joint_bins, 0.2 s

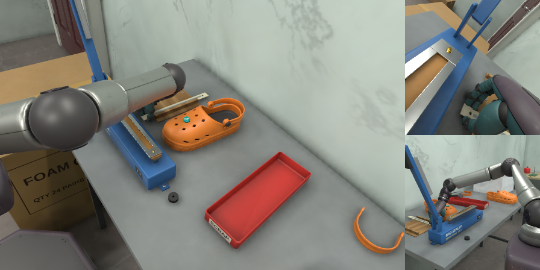R joints 53 66 66 83 -22 58 -80, 565 -21 815, 1 2 -100, 12 99 2, 17, tips 15 29 124, 24 61 125, 6 61 125, -10 40 58, -21 40 53. Torso joints 575. Camera 144 -644 1468, 54 47 -70, 73 -68 9

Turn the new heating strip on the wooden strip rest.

126 127 128 129 129 127 130 6 128 128 128 128 128 128 128 128 128 128 128 128 128 128 128 128
